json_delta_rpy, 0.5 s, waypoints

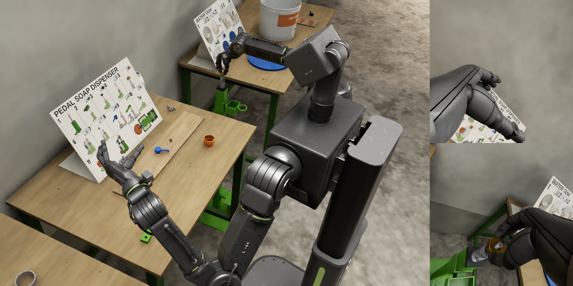R 666 -443 967, 1 3 -100, 94 -35 0, 24, tips 12 20 104, 21 56 105, 5 57 105, -9 36 47, -18 35 43. L 429 366 1221, 55 -82 16, -83 -56 -6, 81, tips 13 10 103, 18 -89 104, 3 -89 105, -11 -90 102, -24 -88 86. Base. Camera -208 862 1934, 42 -61 -67, -81 -59 3

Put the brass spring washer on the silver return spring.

{"right": {"position": {"x": -0.3, "y": 0.8, "z": -9.1}, "rotation": {"roll": -0.2, "pitch": 0.1, "yaw": 0.0}, "grip": 0.11, "thumb": {"thumb_x": 1.8, "thumb_y": 16.2, "thumb_z": -4.4}, "index": {"index_x": -1.2, "index_y": -6.5, "index_z": -2.2}, "middle": {"middle_x": 0.6, "middle_y": -8.0, "middle_z": -3.0}, "ring": {"ring_x": -0.1, "ring_y": 0.2, "ring_z": -0.4}, "little": {"little_x": 0.6, "little_y": -0.8, "little_z": 0.6}}, "left": {"position": {"x": -0.1, "y": 0.6, "z": -0.2}, "rotation": {"roll": 0.0, "pitch": -0.1, "yaw": 0.0}}, "base": {"forward": -0.1, "left": 0.9, "turn_left": 0.0}}
